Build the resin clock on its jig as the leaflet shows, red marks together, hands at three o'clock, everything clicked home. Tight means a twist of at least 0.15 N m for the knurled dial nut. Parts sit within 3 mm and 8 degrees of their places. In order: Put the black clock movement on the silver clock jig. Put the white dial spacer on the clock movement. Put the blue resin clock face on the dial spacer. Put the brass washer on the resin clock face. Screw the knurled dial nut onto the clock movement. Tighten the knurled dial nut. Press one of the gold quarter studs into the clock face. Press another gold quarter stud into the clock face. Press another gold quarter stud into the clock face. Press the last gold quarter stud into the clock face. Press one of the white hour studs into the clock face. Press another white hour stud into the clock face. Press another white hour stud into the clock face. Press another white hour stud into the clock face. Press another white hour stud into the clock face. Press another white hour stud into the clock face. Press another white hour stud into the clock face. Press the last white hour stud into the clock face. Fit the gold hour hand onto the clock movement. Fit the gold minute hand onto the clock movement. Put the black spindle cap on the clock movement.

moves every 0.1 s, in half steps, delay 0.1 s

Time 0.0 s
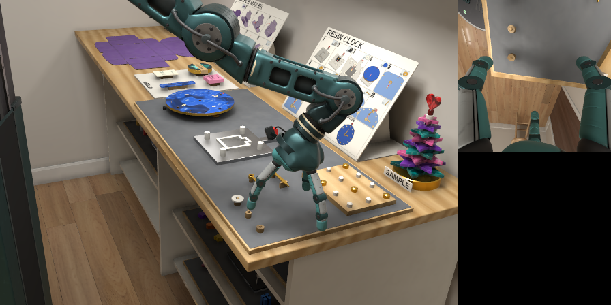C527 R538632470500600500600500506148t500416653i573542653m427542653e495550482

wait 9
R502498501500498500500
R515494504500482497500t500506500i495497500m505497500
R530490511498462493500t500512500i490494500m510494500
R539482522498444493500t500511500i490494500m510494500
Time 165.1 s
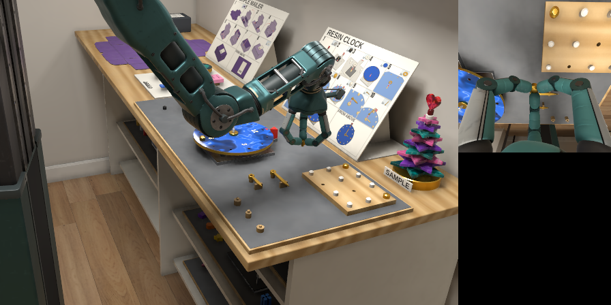C527 R546629536501600500496500400011t500486636i511507636m488507636e491590483

R401502546502478501500
R403504540499478502500
R419514530499482502500
R441524519502486501500
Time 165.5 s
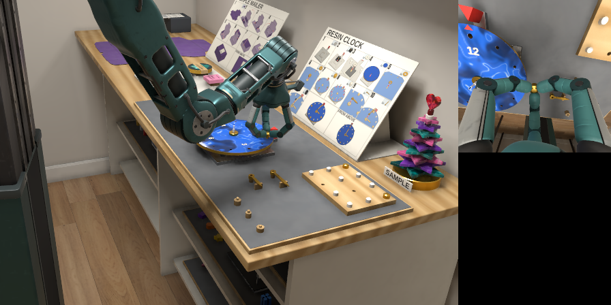C527 R527630545501600500510500400011t500486636i511507636m488507636e483593484

R470528509
R490522502
R500514500
hold
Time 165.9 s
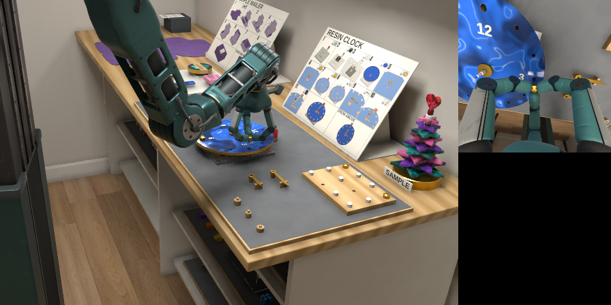C527 R519635547500600500516500401011t500486636i511507636m488507636e479595483

hold
hold
hold
R501508498
R501516498
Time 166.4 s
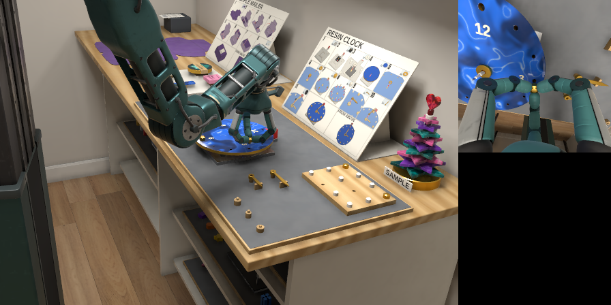C527 R519636547500600501516501401011t500486636i511507636m488507636e479595483

R498520499t500510494i487491488m513491488
R500518500
R500512500
hold
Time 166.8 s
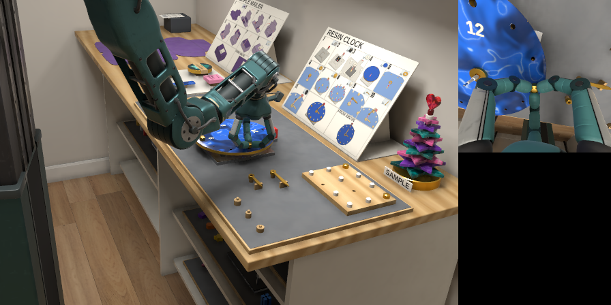C527 R519640547500600501516501401011t500486636i511507636m488507636e478595482

hold
hold
R500504500
R499508502
R499512504
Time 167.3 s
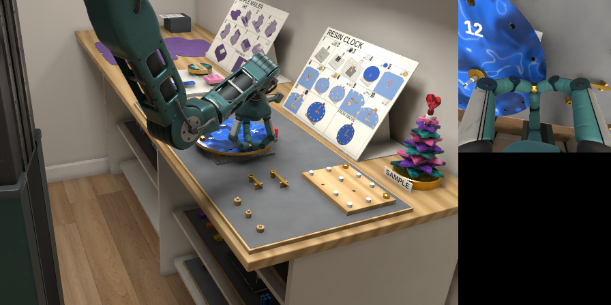C527 R519640547500600501516501401011t500486636i511507636m488507636e478596482

R499516504t500509494i487491488m513491488
R496520505i487491488m513491488
R498524506t500509495i487491488m513491488
R496522507496498502500i487491489m513491489
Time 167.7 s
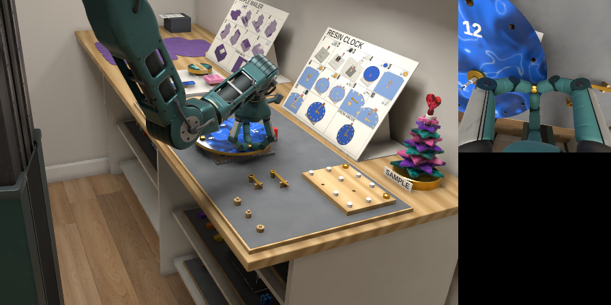C527 R519641547501600501516501401011t500486635i512507635m488507635e478595482

R496518507t500510494i486492490m514492490
R497510503
R499500502499500502500
R500494500
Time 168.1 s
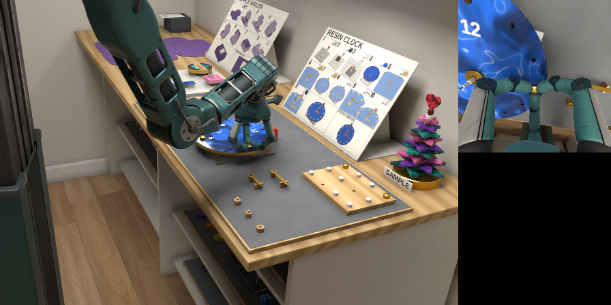C527 R519641547500600500517500401011t500486635i512507635m488507635e478595483

R500488497
hold
R503492497
hold
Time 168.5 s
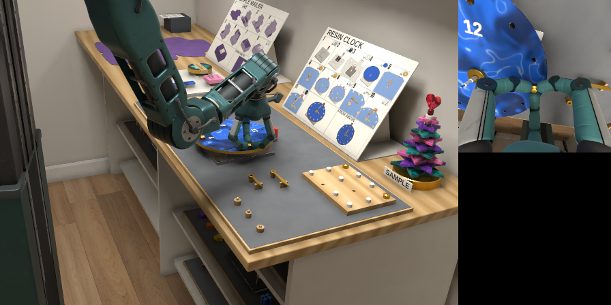C527 R519640547500600500517500401011t500486635i512507635m488507636e478595482

R501498498
hold
hold
R501502498t500505497i493496495m507496495
R501504498t500501500i499500500m501500500
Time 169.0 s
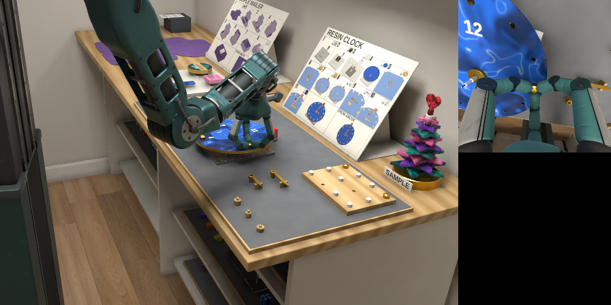C527 R519639547500600500517500401011t500486635i512507635m488507636e478595483

R501504498t500499500i501500500m499500500
R501498498t500498500i502501500m498501500
R501480498500504500500t500497500i503501500m498501500
R507458501500508500500t500497500i503502500m497502500
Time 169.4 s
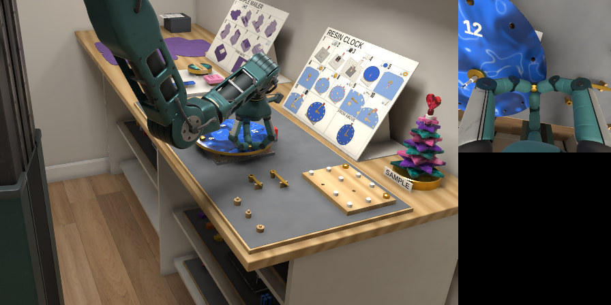C527 R519640547500600500517500401012t500485636i512507636m488507636e478595482

R527440501500514500500t500492500i508504500m492504500
R552434503500522500500
R577446504500526500500i506503501
R594464499499528502500
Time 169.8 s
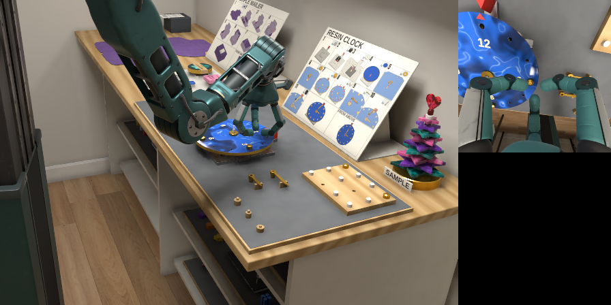C527 R525628547500600500506500400027t500478636i518511636m482511636e483593485

R602478495500528500500t500499501
R604486489500526500500m499501500
R604492484500526500500
R605496479501528498500
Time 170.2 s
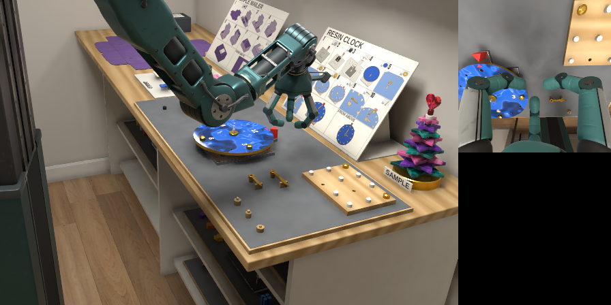C527 R546623547499600500486500401032t500475637i521512636m479512636e495585490

R604498474500528497500
R599500470500524497500
R588500471501522498500
R573500474501518498500
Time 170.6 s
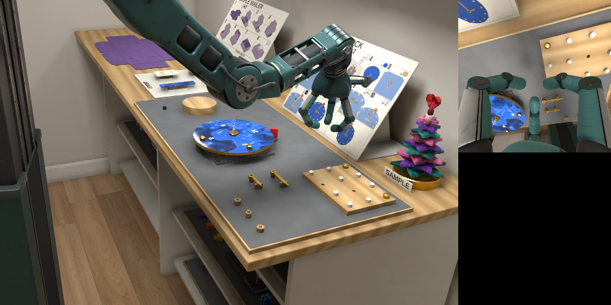C527 R571623541499600500465500406032t500475637i521512636m478512636e510572490

R549500481500512497500
R529500487500508497500
R512500494
hold
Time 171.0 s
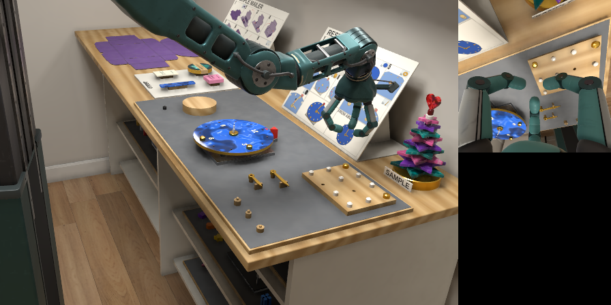C527 R580623537500600500457500410033t500475637i521512637m478512636e515568489

hold
hold
hold
R500510500e500508500
R500526500e502524501
